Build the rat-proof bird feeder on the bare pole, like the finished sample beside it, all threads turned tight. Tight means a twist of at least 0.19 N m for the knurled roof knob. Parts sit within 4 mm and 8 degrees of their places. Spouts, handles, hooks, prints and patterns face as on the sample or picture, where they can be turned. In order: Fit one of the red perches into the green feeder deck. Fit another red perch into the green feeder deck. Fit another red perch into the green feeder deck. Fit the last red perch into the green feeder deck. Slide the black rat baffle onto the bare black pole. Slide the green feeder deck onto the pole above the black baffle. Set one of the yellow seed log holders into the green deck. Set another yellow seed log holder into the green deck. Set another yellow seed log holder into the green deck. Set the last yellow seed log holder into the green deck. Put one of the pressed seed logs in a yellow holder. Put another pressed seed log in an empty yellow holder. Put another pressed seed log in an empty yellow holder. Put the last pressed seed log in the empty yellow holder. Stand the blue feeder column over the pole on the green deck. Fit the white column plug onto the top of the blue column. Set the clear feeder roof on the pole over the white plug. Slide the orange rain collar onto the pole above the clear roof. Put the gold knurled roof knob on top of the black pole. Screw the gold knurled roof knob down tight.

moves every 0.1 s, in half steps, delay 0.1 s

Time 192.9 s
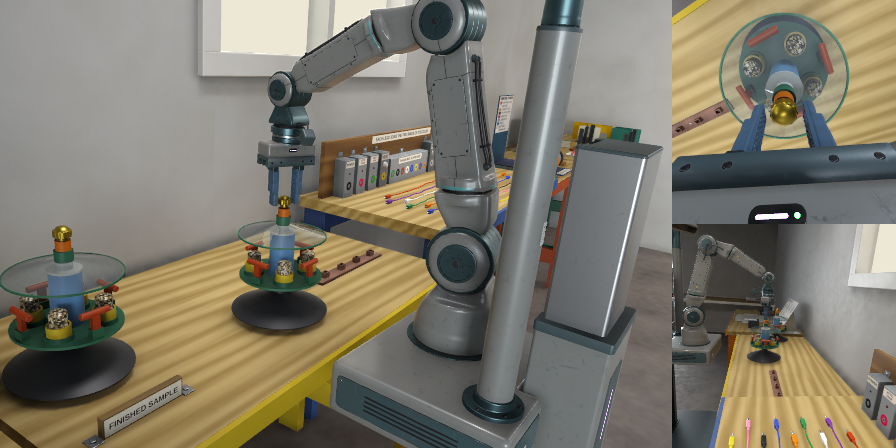C517 R478580541498600501418499443040e544488493

R500500500500500500477
hold
hold
hold
R499500502500506500500
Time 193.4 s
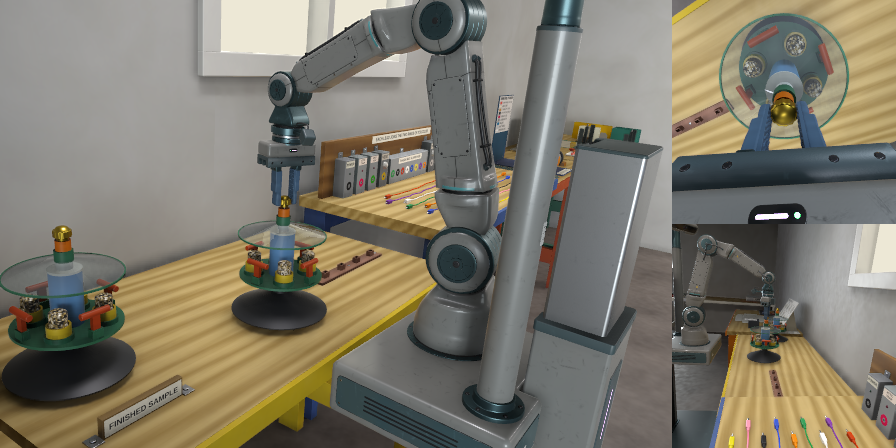C517 R478580541498600501418499443027e544488493

R499500502500542500500
R500500500500584500500
R500500500500612500500
R500500500500618500500
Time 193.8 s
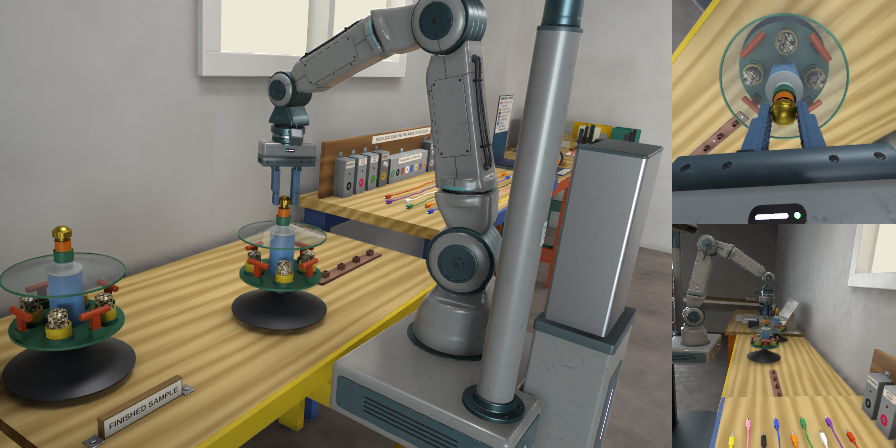C517 R478580541499600501403499476027e544488493

R500500500499618502500
R500500500499618502500
R499500502499618502500
R497500501499618502500
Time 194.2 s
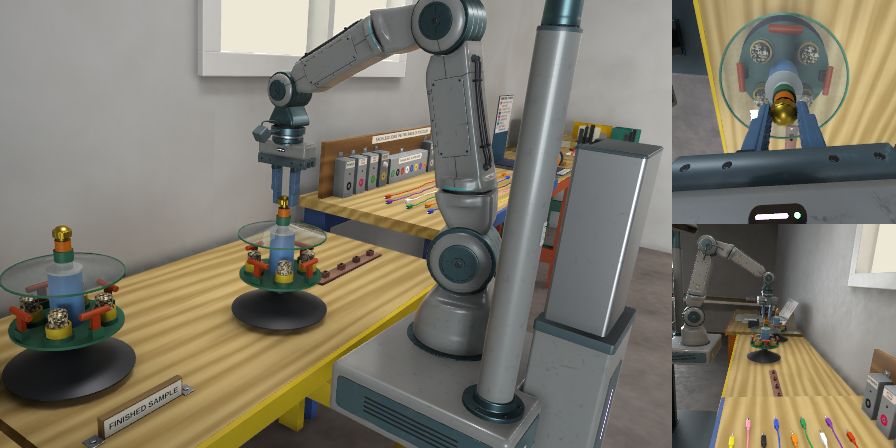C517 R478580541499600501416498554027e544488492

R497500501499618502500
R497500501499616502500
R497500501499592502500
R497500501499562502500
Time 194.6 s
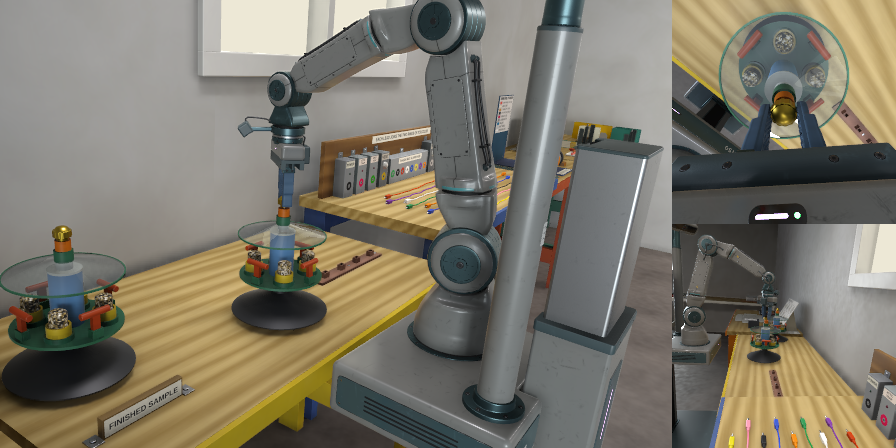C517 R478580541499600501479499598027e543488492

R497500503501544503500
R497500503501540503500
R497500503501538503500
R497500503501542503500
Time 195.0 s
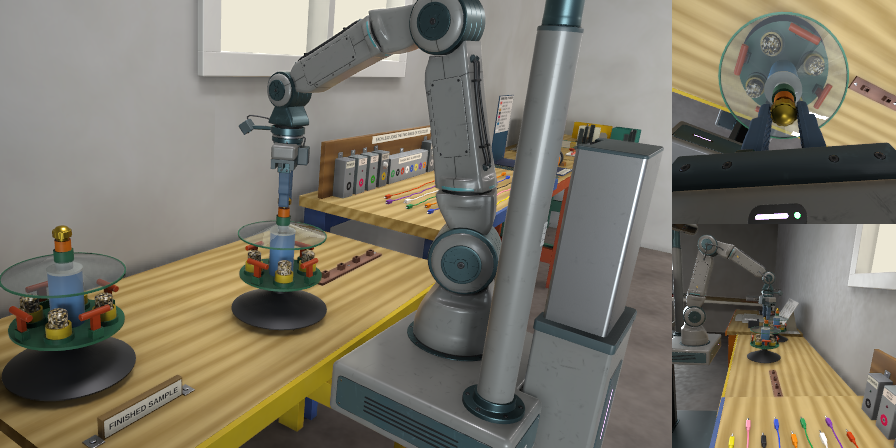C517 R478580541499600501511499599027e543488492

R497500503501566503500
R497500503501594503500
R497500503501612503500
R497500503501618503500
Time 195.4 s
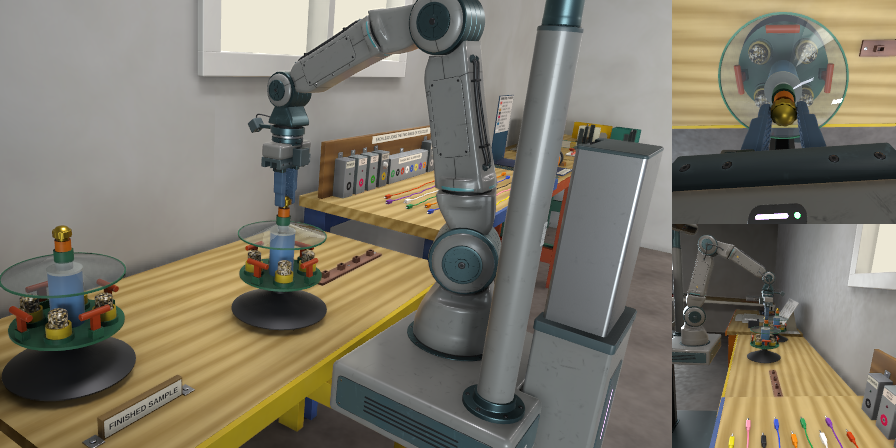C517 R478580541500600500558500581027e543488492

R499500504501618503500
R499500504501618503500
R499500504501618503500
R499500504501620503500
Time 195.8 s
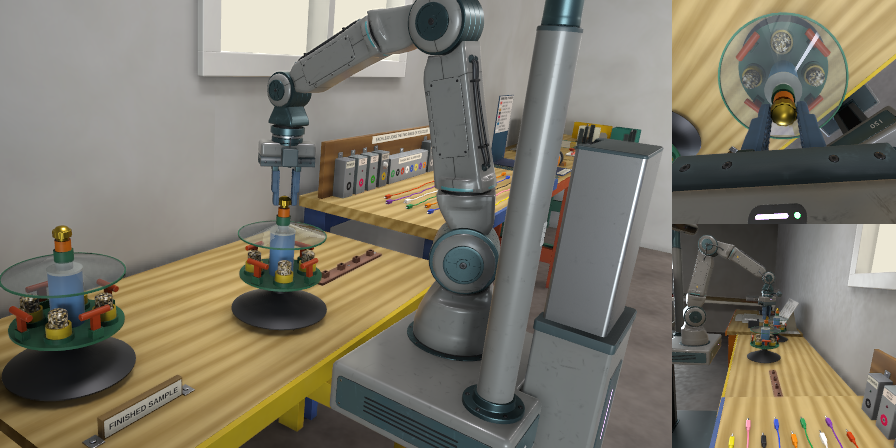C517 R478580541499600500597501524027e542488491

R499500504501620503500e497500491
R499500504502618501500
R501500504502618501500
R501500504502618501500
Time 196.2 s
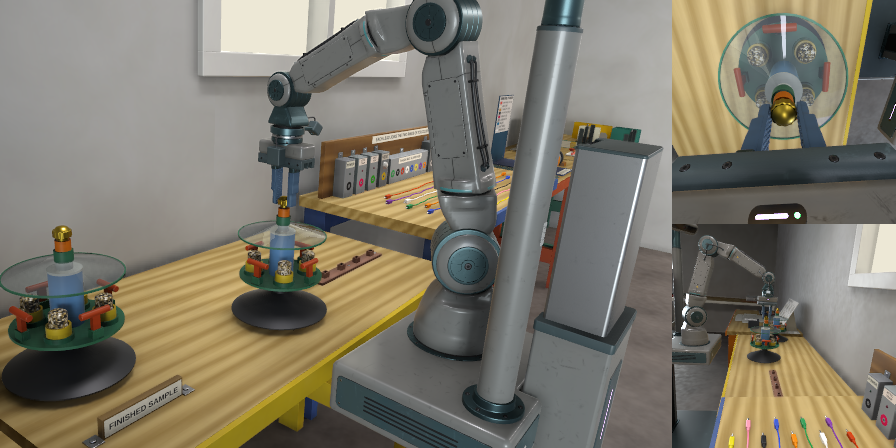C517 R478580541499600500578501438027e541488490

R501500504502618501500
R501500504502618501500
R501500503502618501500
R501500503502614501500
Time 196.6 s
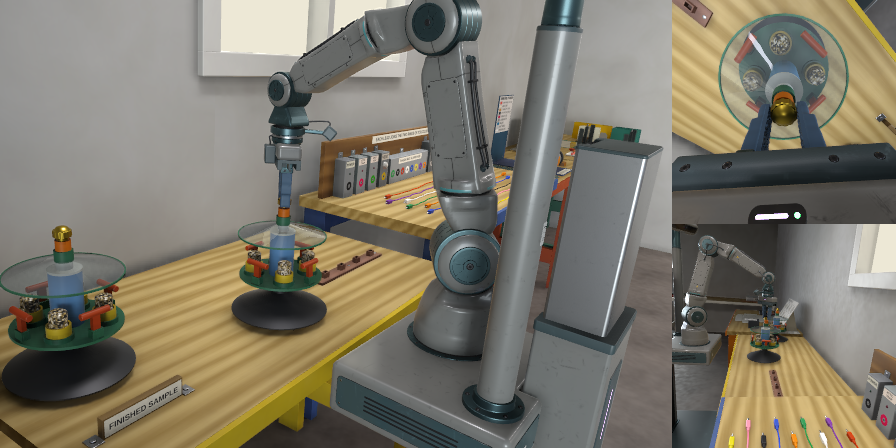C517 R478580541498600500509500400027e541488490

R501500503502578501500
R501500503502536501500
hold
hold
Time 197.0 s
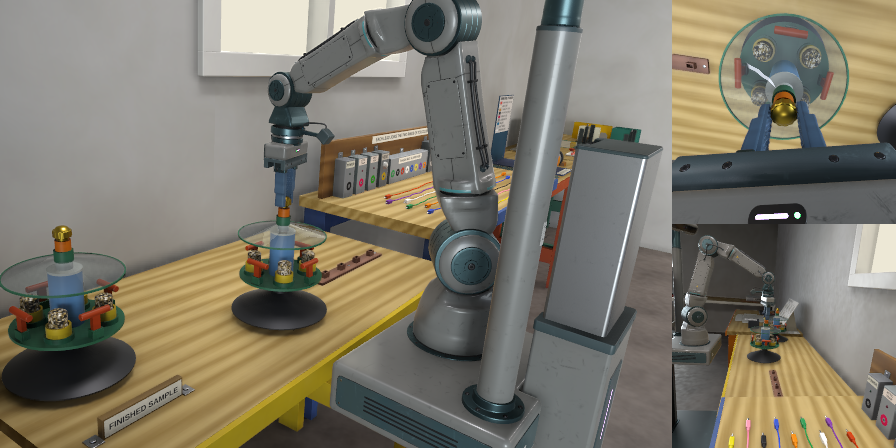C517 R478580541498600500464500407027e541488489

R501500503500498500513
hold
hold
R500500500502500501500
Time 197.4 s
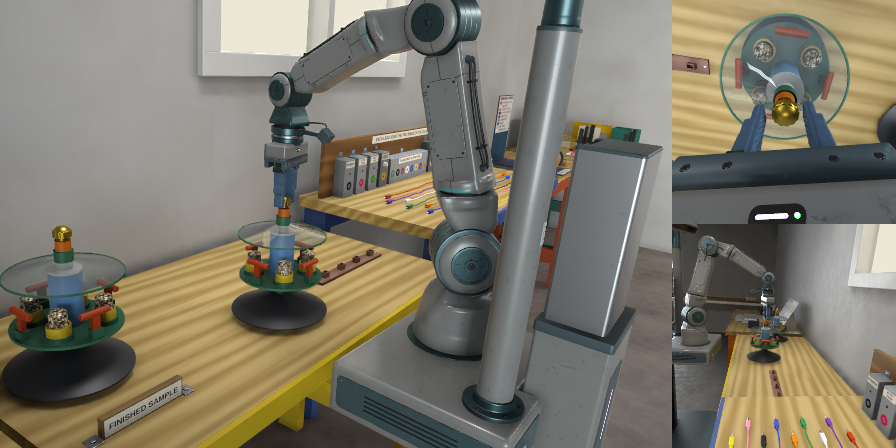C517 R478580542498600500464500407040e541488489

R501500498502496501500
R500500500500460500500
R500500500501416498500
R500500500501390498500
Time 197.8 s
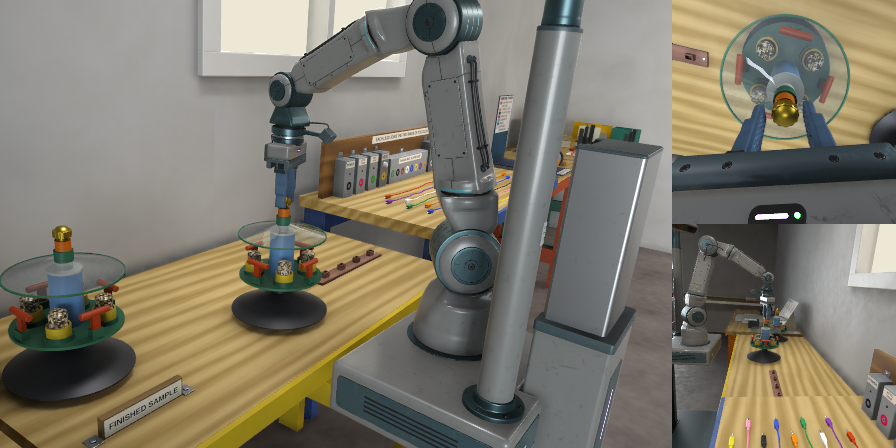C517 R478580541498600501481500402040e541488489

R500500500500384500500
R500498500500382500500
R500500500500382500500
R500500500502382501500
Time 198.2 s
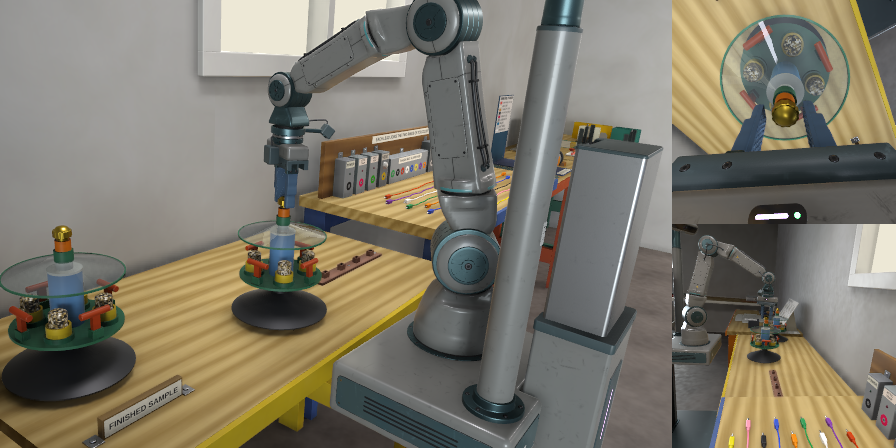C517 R478580541499600501548501412040e541488490

R500500500500382500500
R500498500500382500500
R500500500501382498500
R502500501502382501500
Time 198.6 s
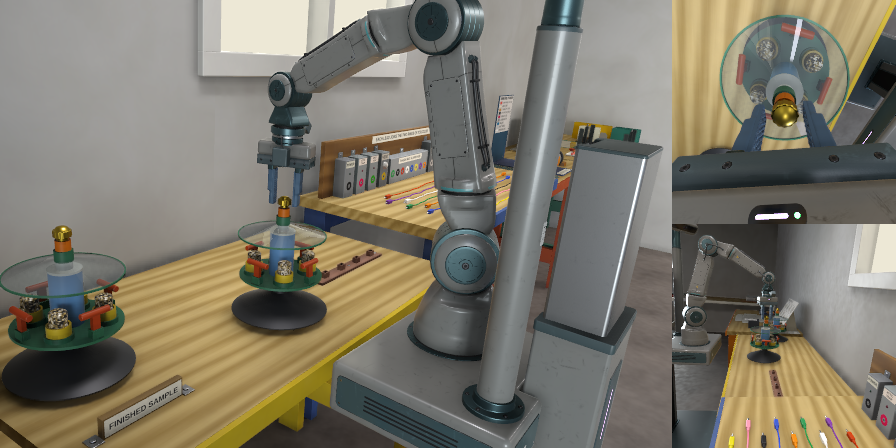C517 R478580541498600501597502475040e542488491

R500500500500382500500
R500500500500382500500
R500500500501382498500
R500500500503382499500
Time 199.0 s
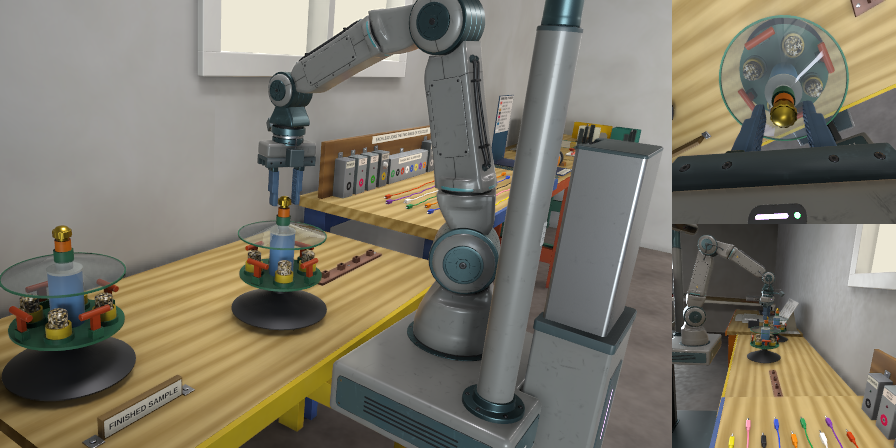C517 R478580541498600501579501561040e543488491

R499500502503382499500
R500500500500382500500
R500500500500382500500
R500500500500382500500
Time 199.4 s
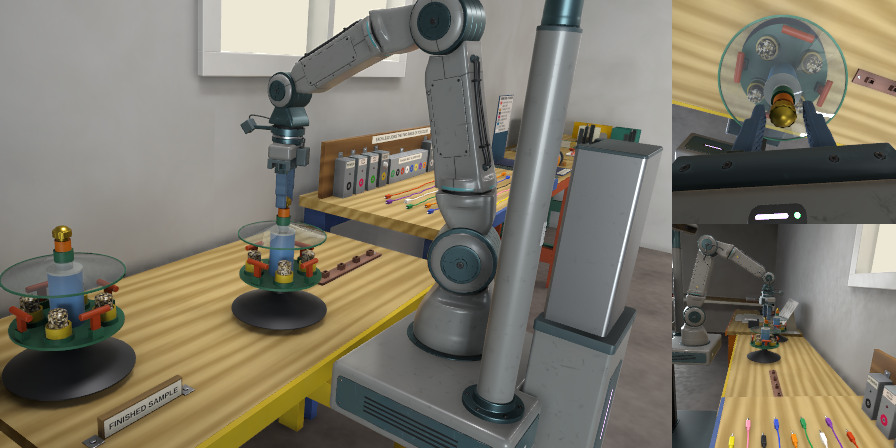C517 R478580541498600501510499599040e543488492

R500500500501382498500
R500500500501382498500
R500500500500382500500
R502500501500382500500
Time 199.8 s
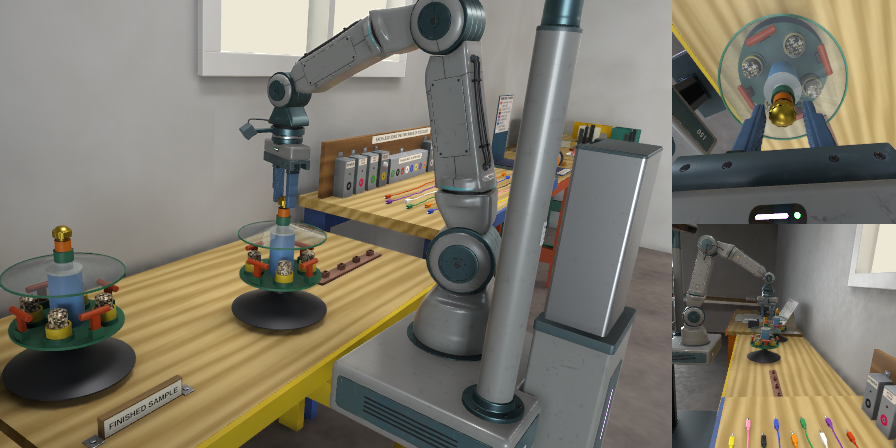C517 R478580541499600501435499576040e543488493

R500500500502382501500
R500500500502382501500
R500500500500382500500
R500500500501382498500
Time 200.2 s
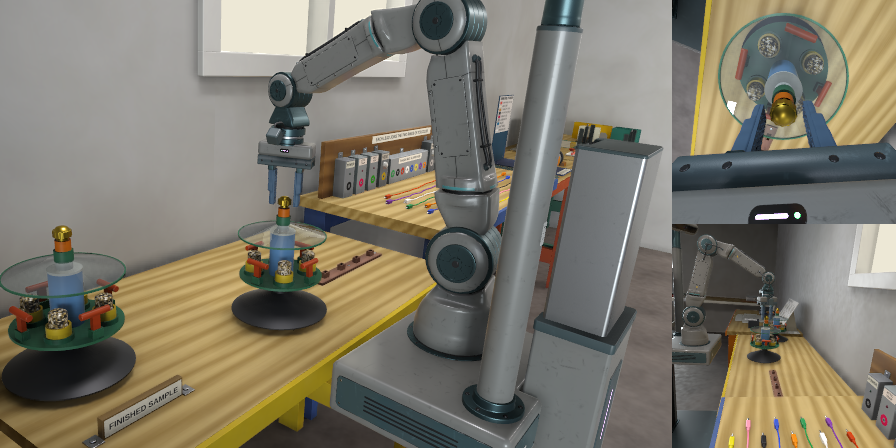C517 R478580541498600501400498505040e544488493

R500500500501386498500
R500498500502422501500
R502500501500466500500
R500500500
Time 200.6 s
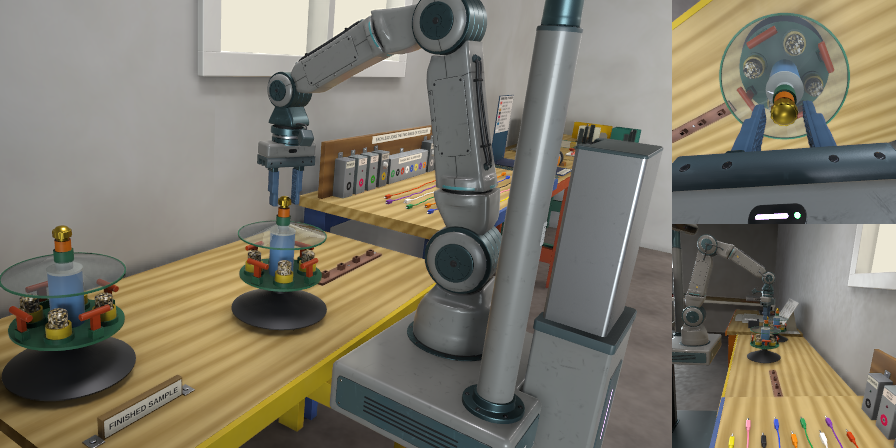C517 R478580541498600501417499444040e544488493

R500500500500500500500
hold
R500500500500500500477
hold
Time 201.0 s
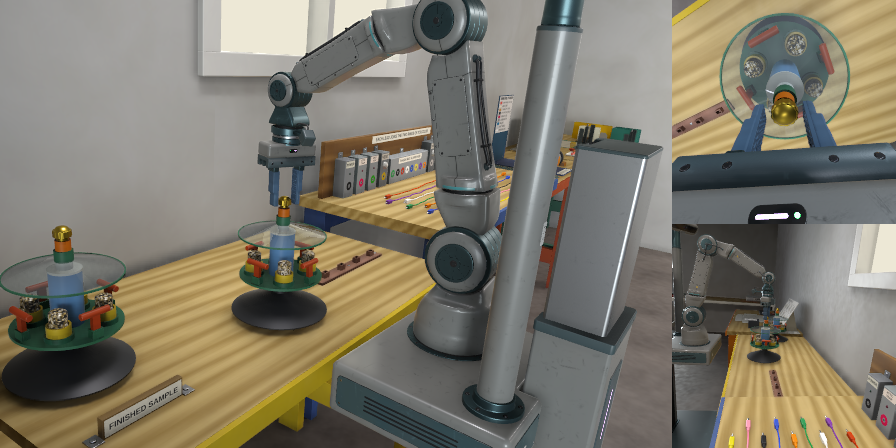C517 R478580541498600501418499443039e544488493

hold
hold
R500500500500522500500e496500492
R500500500500564500500
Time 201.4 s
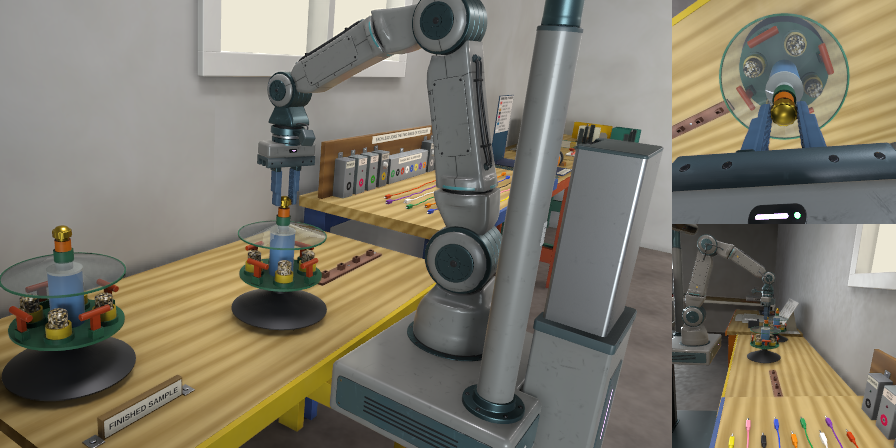C517 R478580541499600501417499444027e544488493

R500500500500600500500
R500500500499616502500
R500500500499618502500
R500500500499618502500
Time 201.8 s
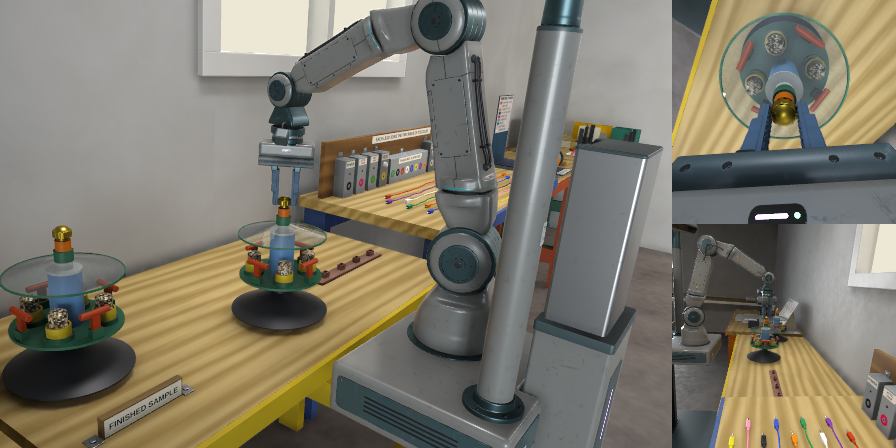C517 R478580541499600501400499507027e544488492

R499500502499618502500
R499500502499618502500
R497502501499618502500
R497502501499618502500
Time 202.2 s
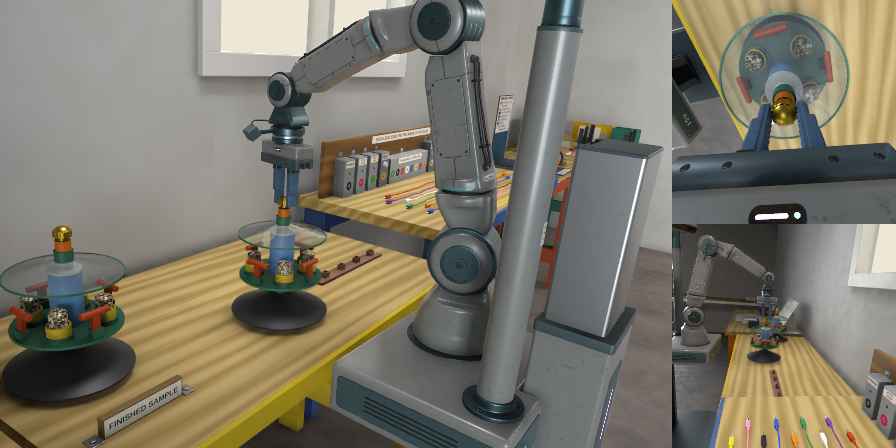C517 R478580541499600501436499577027e543488492

R497502501501618503500
R497502501501618503500
R497502501501618503500
R497502503501618503500
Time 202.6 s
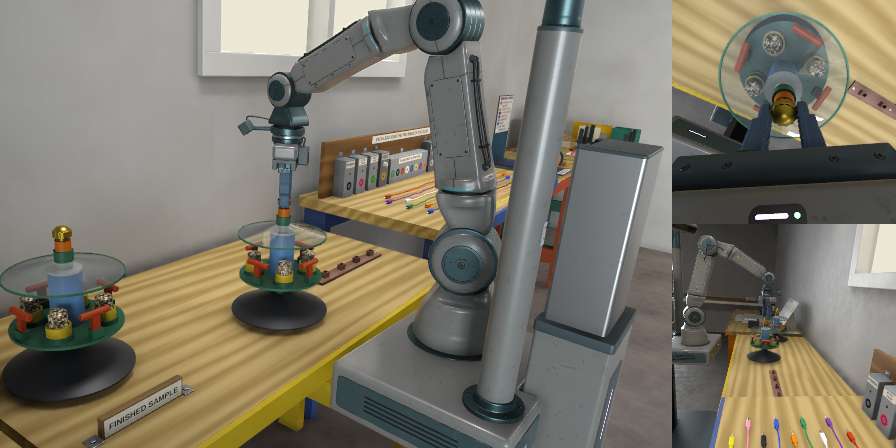C517 R478580541500600501502499600027e543488492

R497502503501618503500
R497502503501618503500
R499502504501618503500
R499502504501618503500
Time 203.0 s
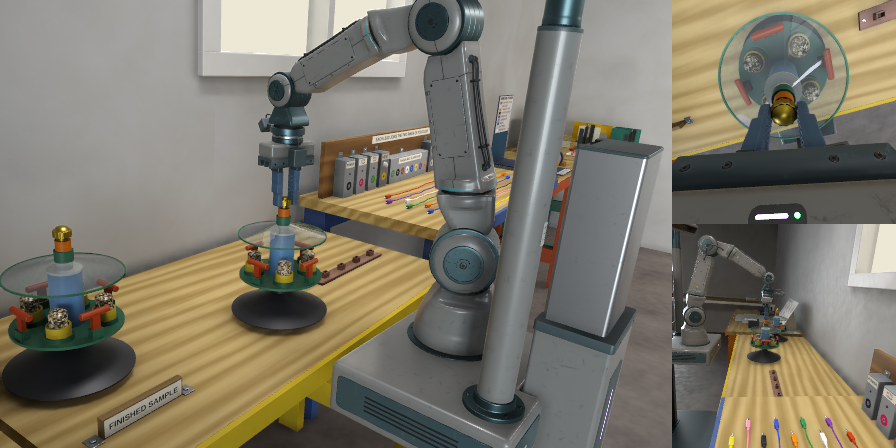C517 R478580541499600500580501560027e542488491

R499502504501618503500
R499502504502620501500
R499502504502620501500
R499502504502618501500
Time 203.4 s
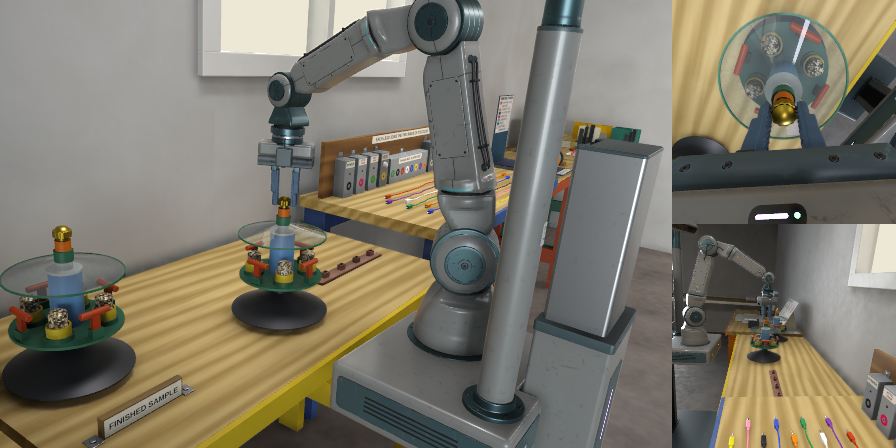C517 R478580541499600500600501493027e542488491

R499502504502618501500
R501502504502618501500
R501502504502618501500
R501502504502618501500e495500490
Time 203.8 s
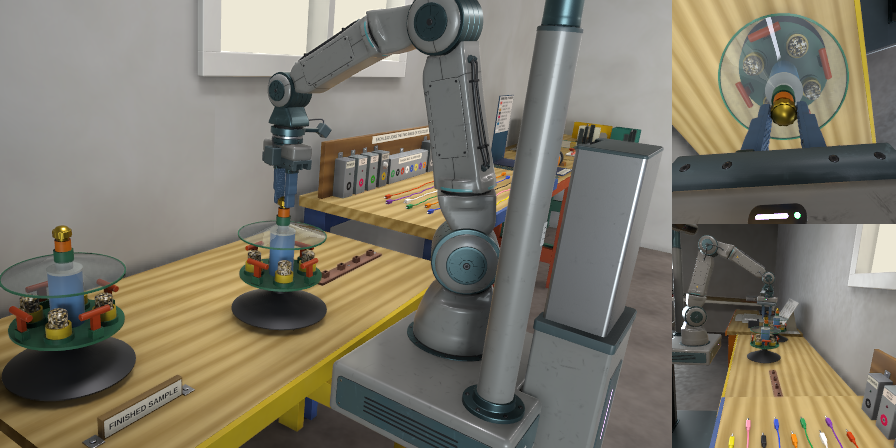C517 R478580541498600500564501423027e542488491

R501502503502618501500
R501502503500618500500
R501502503500598500500
R501502503500556500500
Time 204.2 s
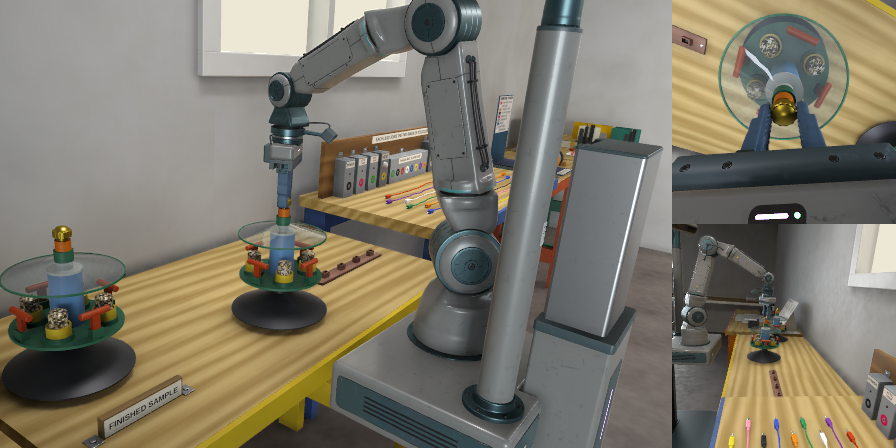C517 R478580541498600500479500402027e541488489

hold
hold
hold
R501502503500500500513
hold
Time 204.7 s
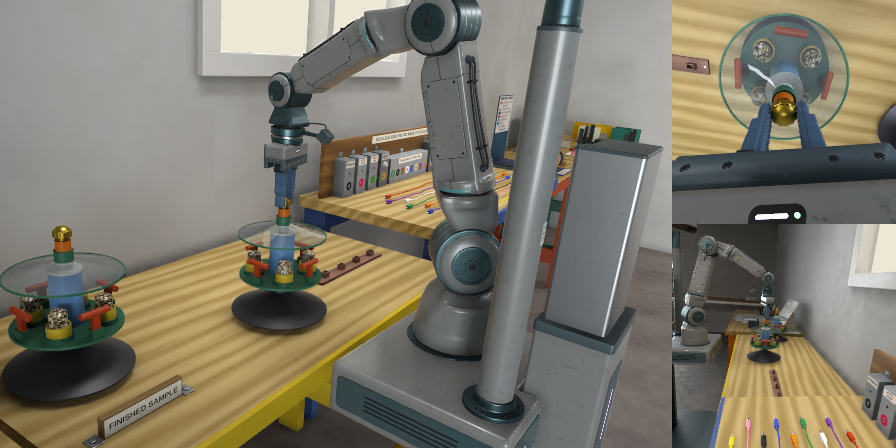C517 R478580541498600501464500407027e541488489

hold
R500500500
R500498500500478500500
R500498500500436500500
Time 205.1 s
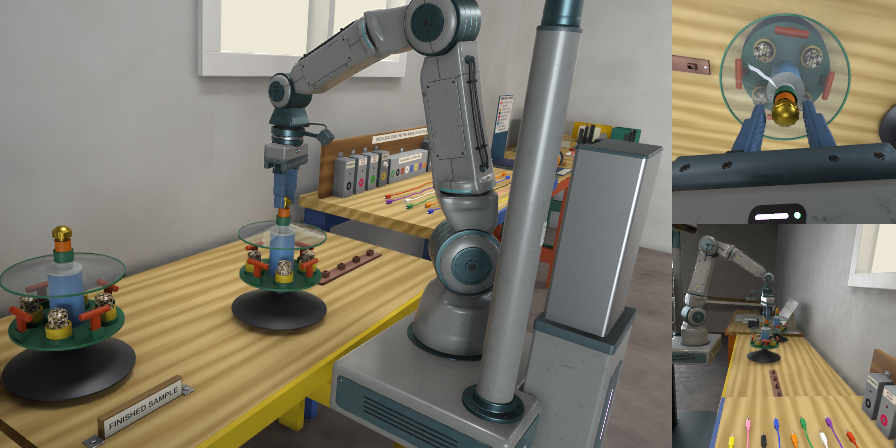C517 R478581542498600501464500407040e540488489

R500500500502400501500
R501500498502386501500
R500500500501382498500
R500500500501382498500
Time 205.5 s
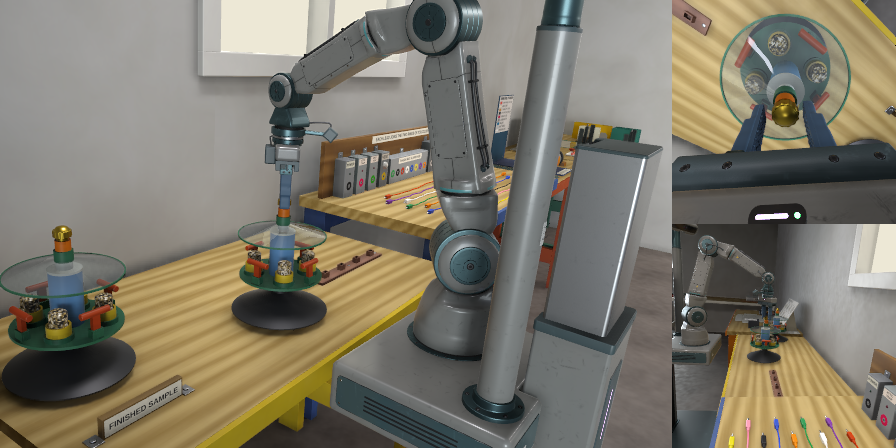C517 R478581541498600501520501402040e541488489

R499500502500382500500
R500500500500382500500
R500500500500382500500
R500500500501382498500
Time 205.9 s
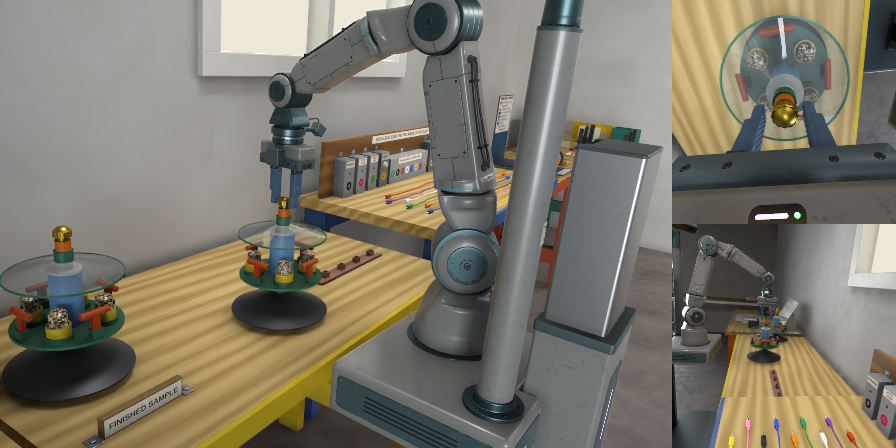C517 R478581542498600501585502447040e542488490

R500500500500382500500
R500500500500382500500
R500500500500382500500
R500500500502382501500
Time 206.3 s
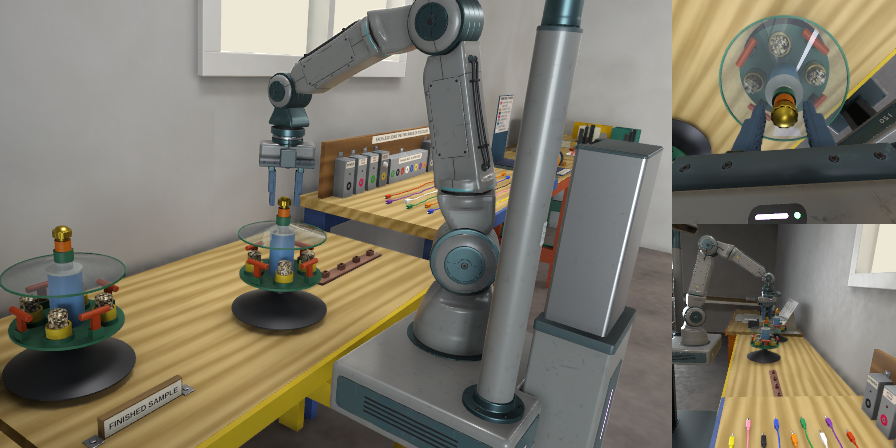C517 R478581541498600501597501525040e542488491

R500500500502382501500
R500500500501382498500
R502500501501382498500
R500500500501382498500
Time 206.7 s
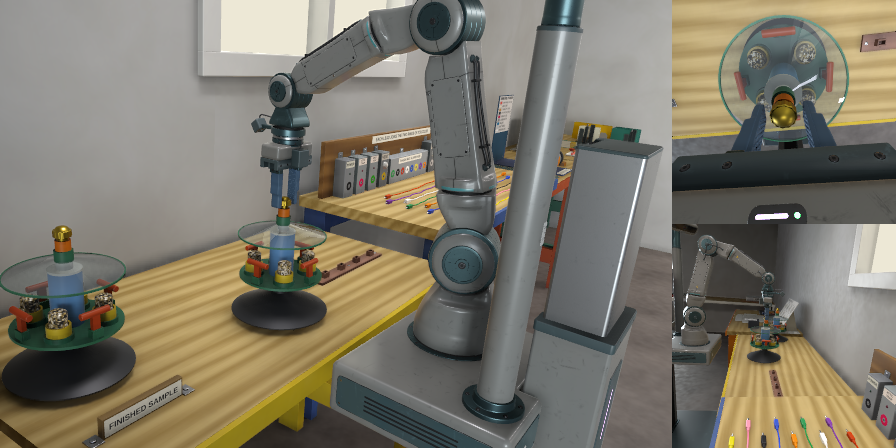C517 R478581541498600501549500587040e543488492

R500500500500382500500
R500500500500382500500
R500500500500382500500
R500498500502382501500
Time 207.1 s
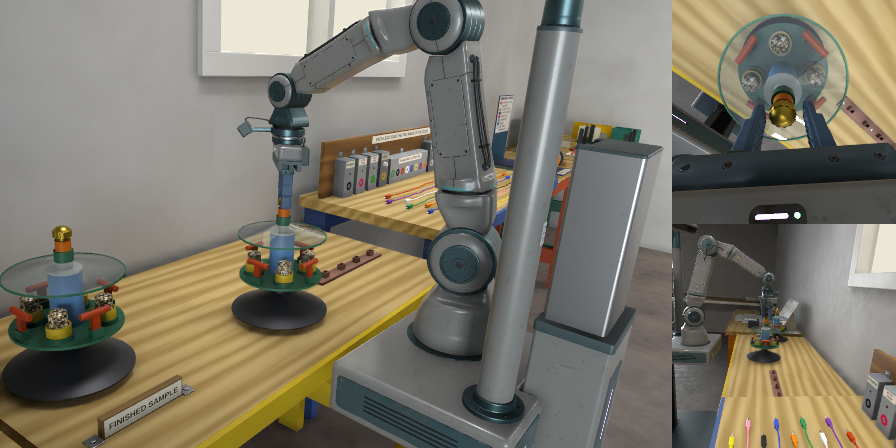C517 R478581541499600501470499595040e543488492

R500498500502382501500
R500500500500382500500
R500500500501382498500
R500500500501382498500
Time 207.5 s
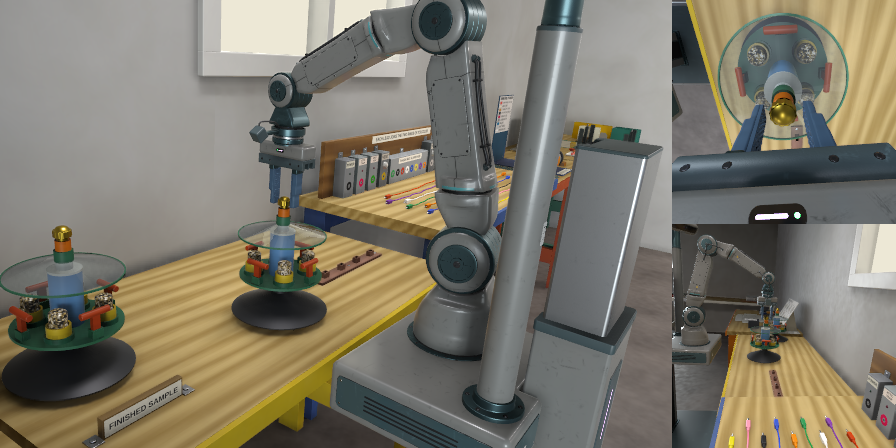C517 R478580541498600501410498544040e544488493

R500500500502382501500
R502500501500382500500
R502500501500402500500
R500500500500444500500
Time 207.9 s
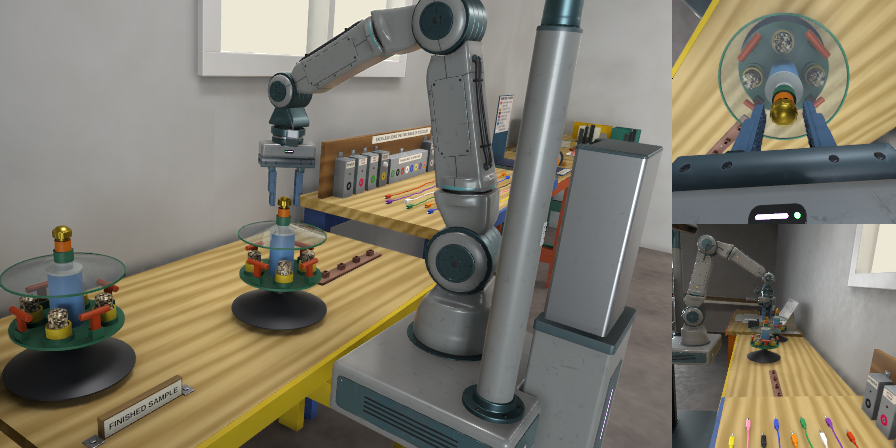C517 R478581541498600501406499465040e544488493

hold
hold
hold
R500500500500500500477
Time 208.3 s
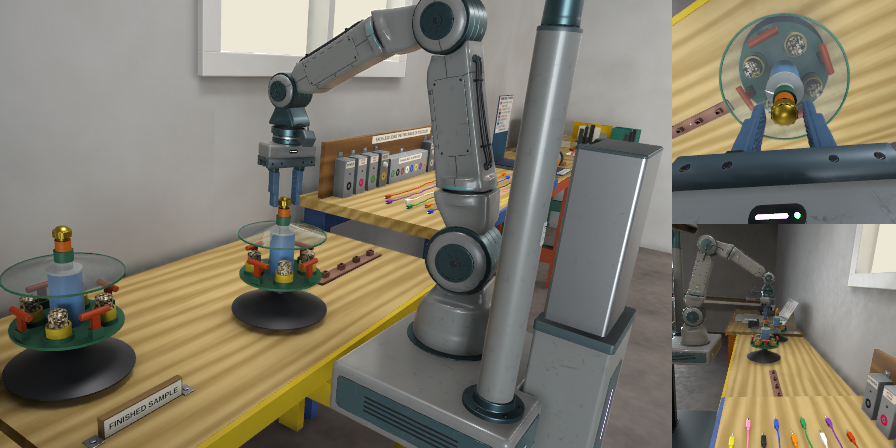C517 R478581541498600501418499443040e544488493

hold
hold
hold
R500500500500522500500
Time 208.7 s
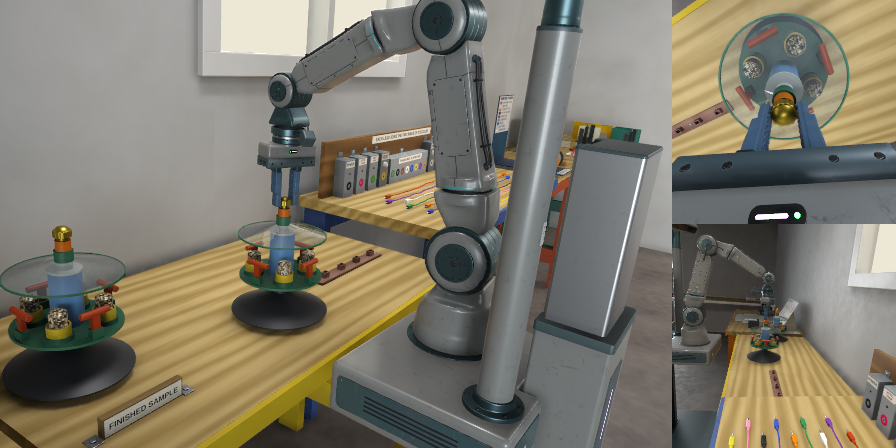C517 R478581541498600501418499443027e544488493

R500500500500564500500
R500500500500600500500
R500500500500616500500e492500491
R500500500500618500500
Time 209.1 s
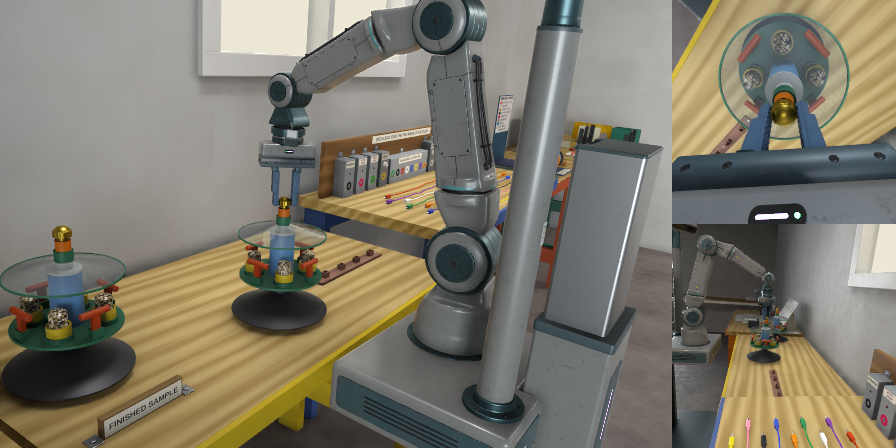C517 R478581541498600501401499487027e544488493

R500500500500618500500
R499500502499618502500
R499500502499618502500
R499500502499618502500
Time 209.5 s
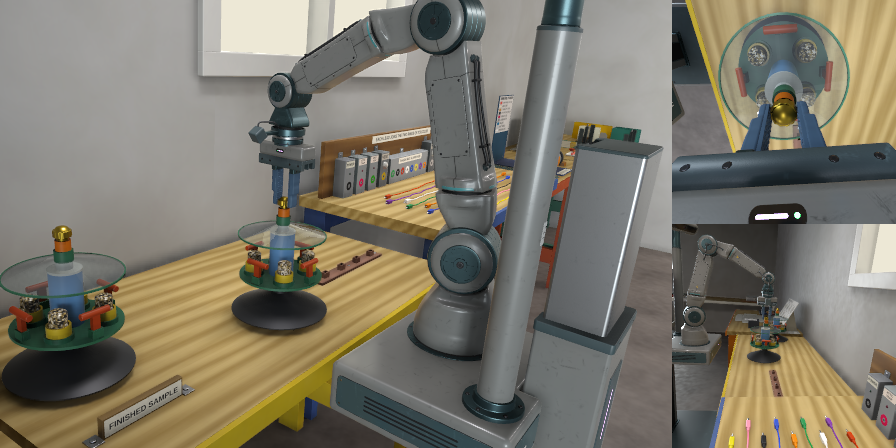C517 R478581541499600501422498563027e543488492

R497500501499618502500
R497500501499618502500
R497500501499618502500
R497500501499618502500
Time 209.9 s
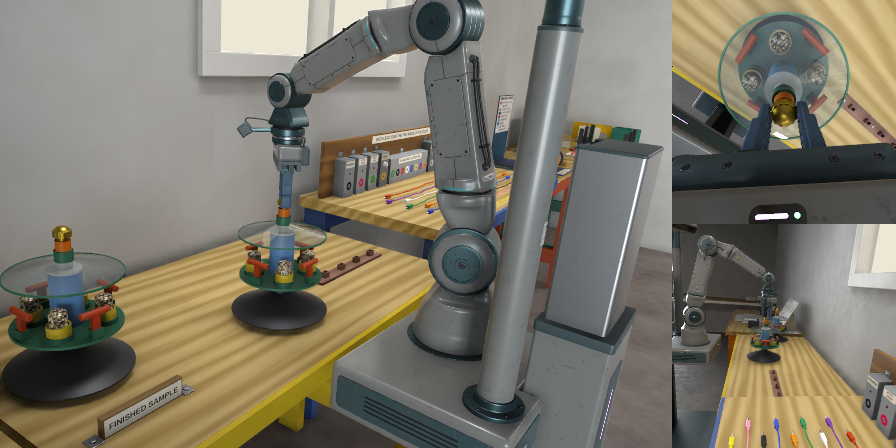C517 R478581541499600501492499600027e543488492

R497500501501618503500
R497500503501618503500
R497500503501618503500
R499500504501618503500
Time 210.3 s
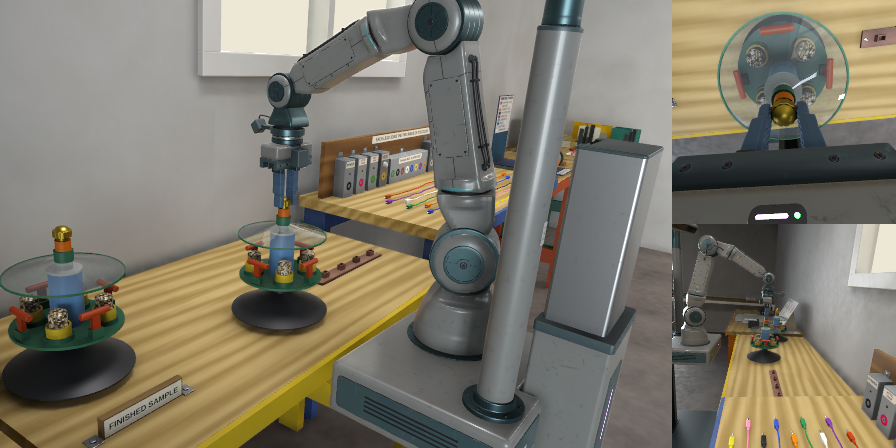C517 R478581541500600500566500575027e542488491

R499500504501620503500
R499500504501620503500
R499500504501618503500
R499500504501618503500
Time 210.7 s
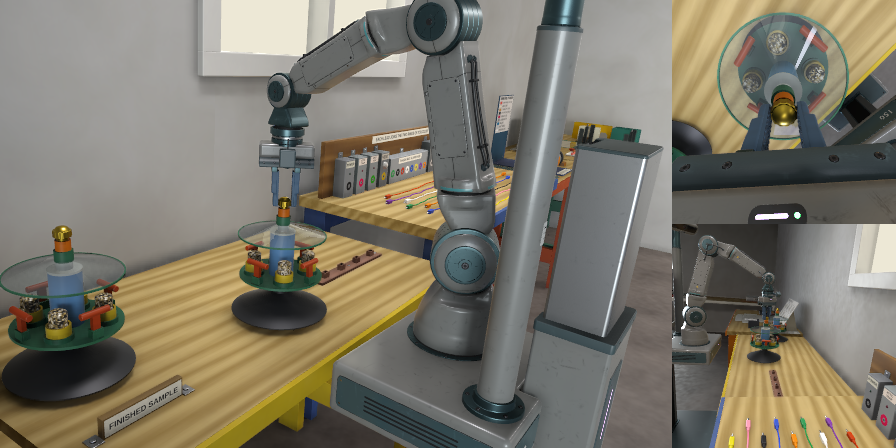C517 R478581541499600500600501503027e542488491

R499502504501618503500
R499502504502618501500
R501502504502618501500
R501502504502618501500
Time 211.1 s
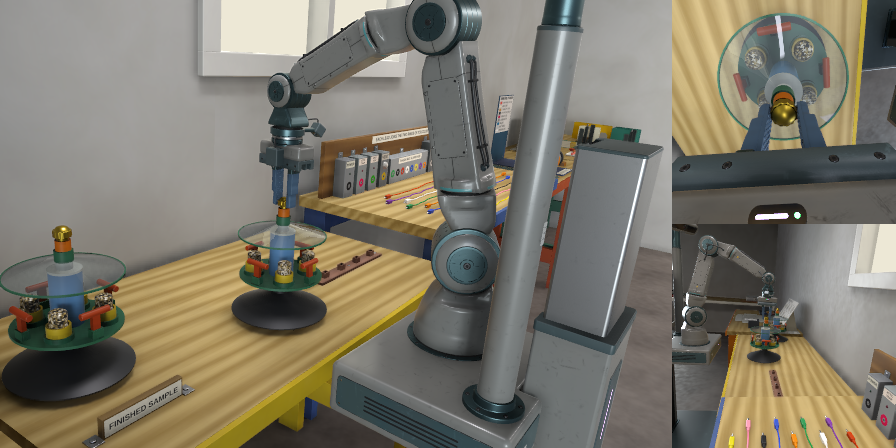C517 R478581541499600500578501437027e541488491

R501502504502618501500
R501502503502618501500
R501502503502620501500
R501502503502598501500
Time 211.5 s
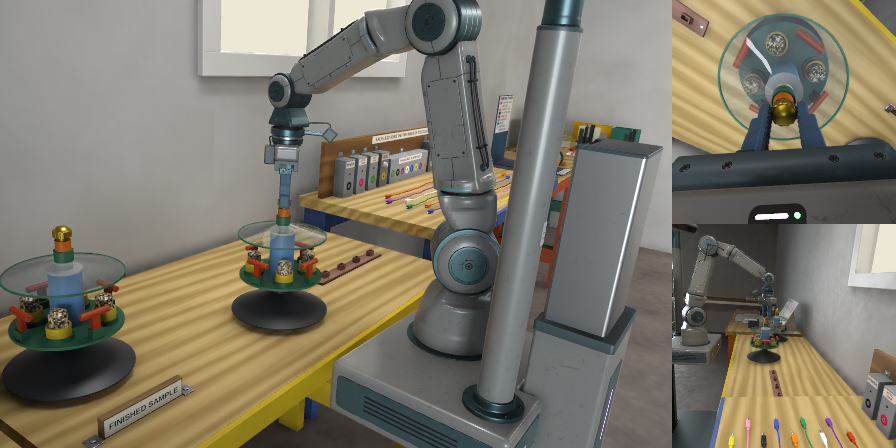C517 R478581541498600500498500400027e541488490

R501500503502556501500
hold
hold
hold
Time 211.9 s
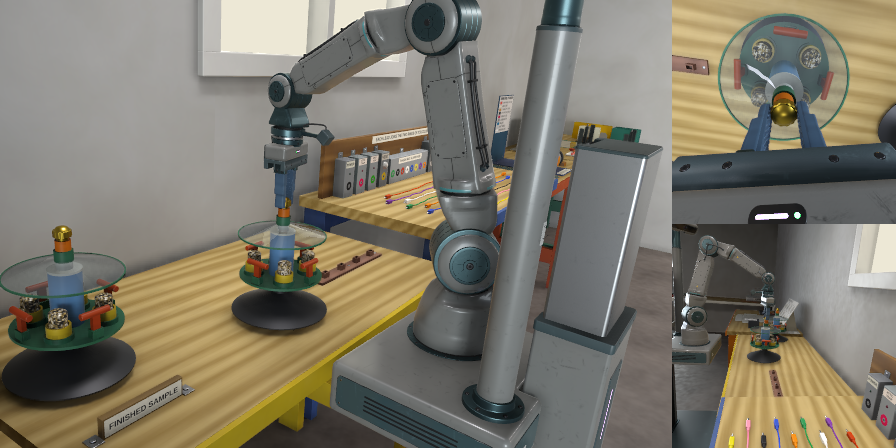C517 R478581541498600500464500407027e541488490

R501500503502500501513
hold
hold
hold
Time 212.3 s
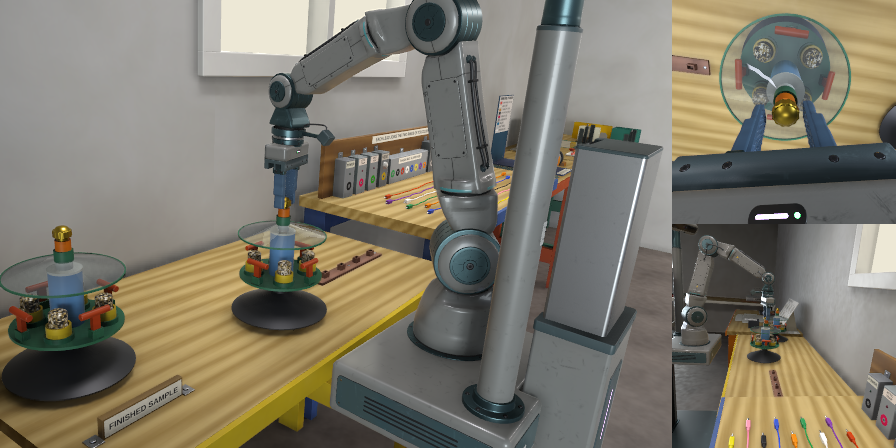C517 R478581542498600501463500407040e541488490

R498500499501478498500
R500500500501436498500
R500500500500400500500
R502500501500386500500
